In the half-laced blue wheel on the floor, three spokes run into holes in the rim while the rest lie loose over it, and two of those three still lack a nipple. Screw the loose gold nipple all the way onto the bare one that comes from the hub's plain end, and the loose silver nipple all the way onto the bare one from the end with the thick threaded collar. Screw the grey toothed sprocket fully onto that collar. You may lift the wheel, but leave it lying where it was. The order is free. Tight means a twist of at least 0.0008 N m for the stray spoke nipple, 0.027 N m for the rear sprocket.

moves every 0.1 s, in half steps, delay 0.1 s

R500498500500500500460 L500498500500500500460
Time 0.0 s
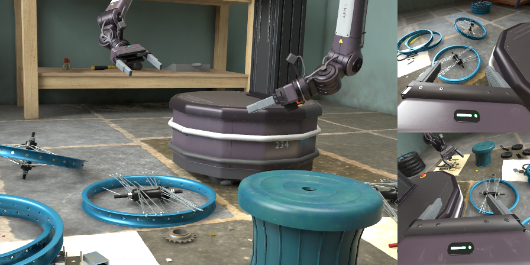C510 R459527663564542436425516436110e441439757 L538546590411543513520512597110e597441572

R492492506511510496460 L491496479503494487460
R479484516528526489460 L479494445509488465460
R471480525537536484500 L470492427512484452460
R469478526538538483500 L470490424515482449460
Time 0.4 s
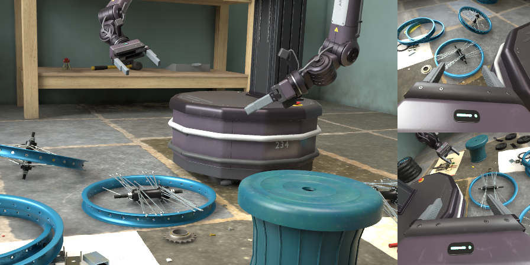C510 R456525665558548434419528449102e442437761 L534546582418557510516505599083e593434566

R469478526538538483460 L473488427513480448460
R469478526538540483462 L473486424512478449466
R469478526536542483500 L473486424509478450500
R469476526533544483500 L474486425506476450500
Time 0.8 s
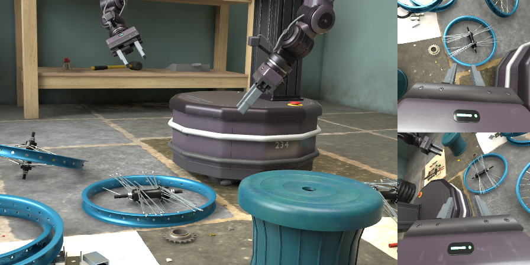C510 R449520671545561434414549487045e446432771 L528544566445583506499492600027e576413554

R469476526530544484500 L474486425505476451500
R471478525529546485500 L477486425502474452500
R476482522525540487500 L482486438501478459500
R481486516516530490500 L488488458501484472500
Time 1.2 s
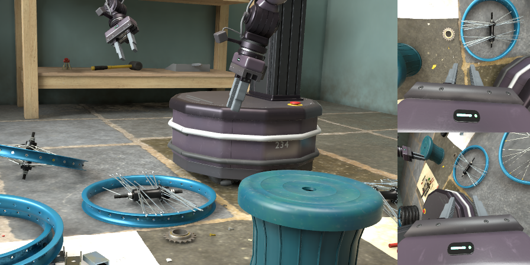C510 R443515677530571436423558528043e451427778 L522541549477597501477494597027e569404552

R484488513512524492500 L493492471500488479500
R485488514511524493500 L493492471497490482500
R484486515512528492500 L498492472499490483500e563616528
R477482520516538490500 L503492479502492483500e548616530
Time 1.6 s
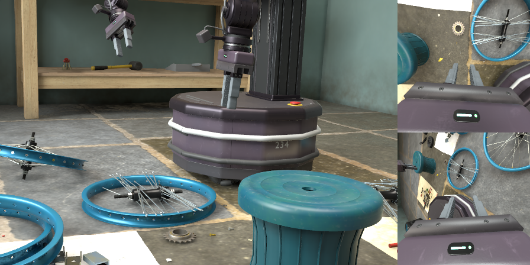C510 R439513680522576439435558549043e454425781 L520539541493600499467499595027e575413553

R474478525518546489500 L497494492502496489500e511584520
R472480523518544489500 L497496497501498493500
R476484522515538489500
R484488515509526492500
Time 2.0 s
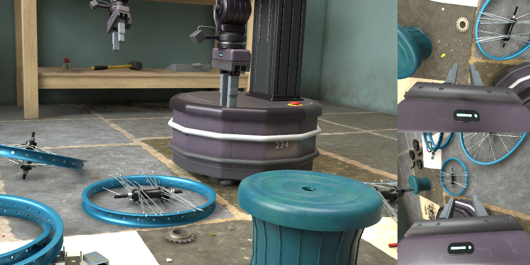C510 R433508684510582444460555573043e458422785 L519538539500600500464500593027e580431558

R492492509505514497500
R497496503503506500500
hold
hold
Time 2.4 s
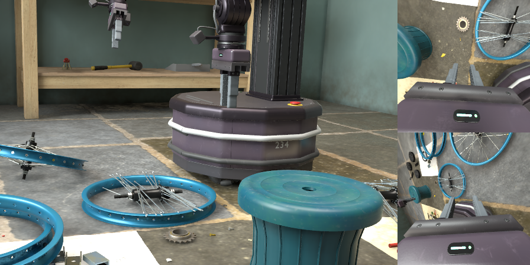C510 R431507686506584446469553579043e459421786 L519538539500600500464500593027e580431558

R502500501
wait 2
L502496501
R503500503
L502498501
hold
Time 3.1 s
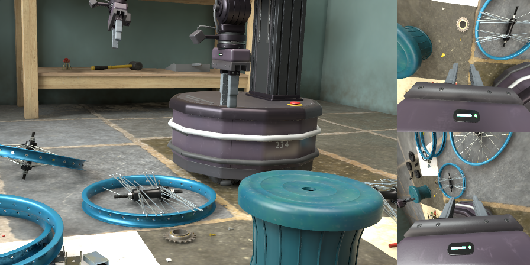C510 R431507686506584446469553579043e459421786 L519538539500600500464500593027e580431557

R500498500
hold
R500504500e498504499 L502504501e500508500
R500514500e498512499 L502512501e500516500
R500522500e498524499 L500522500e500524500
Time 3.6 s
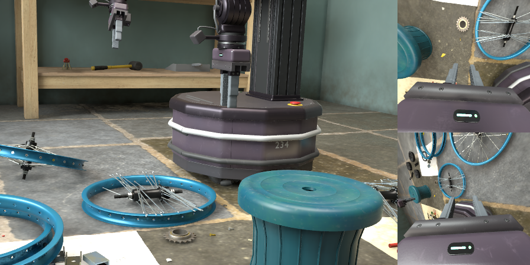C510 R431508686506584446469553579043e459421786 L519538539500600500464500593027e580431557

R502530501e500532500 L500528500e500532500
R502538501e498538499 L502536501e500542500
R499544502e498542499 L502544501e499548502
R500546500e497542497 L500548500e499552504
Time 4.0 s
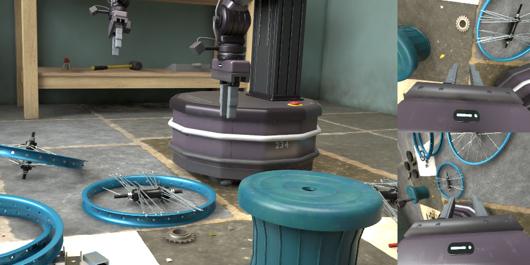C510 R432515686506584446469553579043e458428786 L519545539500600500464500593027e580438558

R502540501e498536499 L500538500e500544503
R500534500e498536499 L502534501e500538500
R500536500e498538499 L502534501e500538500
R502536501e500538500 L499534502e500538500
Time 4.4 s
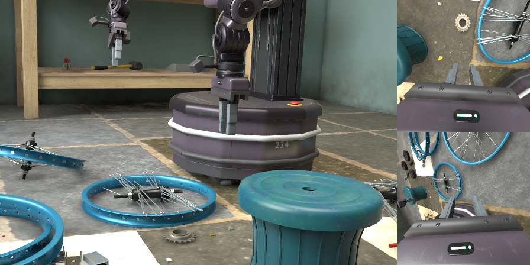C510 R431524686506584446469553579043e458436785 L519555539500600500464500593027e580448558

R502536501e500538500 L500536500e500540500
R500540500e498540499 L500538500e500542500
R500538500e498542499 L502538501e500540500
R500538500e498540499 L502538501e500542500
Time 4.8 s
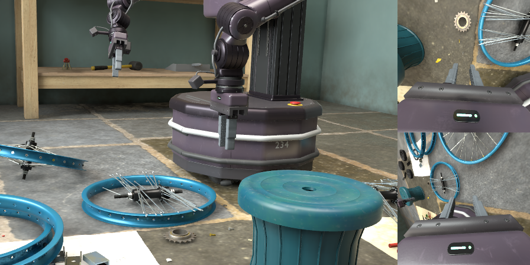C510 R432533686506584446469553579043e458445785 L519564539500600500464500593027e580457558

R502542501e498542499 L500542500e500546500
R500544500e500546500 L500544500e500546500
R502544501e500546500 L500542500e500546500
R500542500e498544499 L502540501e502546501
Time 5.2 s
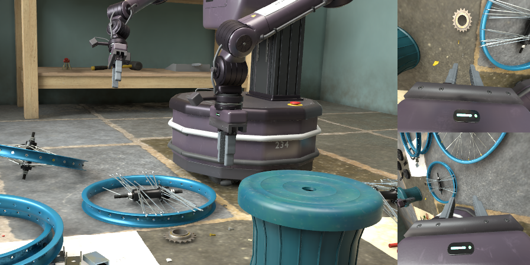C510 R432542686506584446469553579043e458455785 L519573539500600500464500593027e580466558

R500542500e498544499 L502542501e502546501
R499542502e500544500 L500542500e500544500
R499540502e500544500 L500540500e500542500
R500540500e500542500 L500538500e500542500
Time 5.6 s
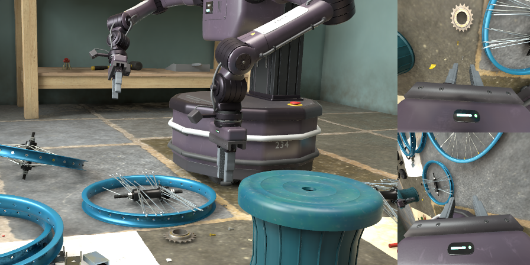C510 R431552686506584446469553579043e458464785 L519583539500600500464500593027e580476558

R502538501e500540500 L500538500e500540500
R502540501e498540499 L500538500e500542500
R500540500e498542499 L502540501e500544500
R500542500e498546499 L502544501e500546500
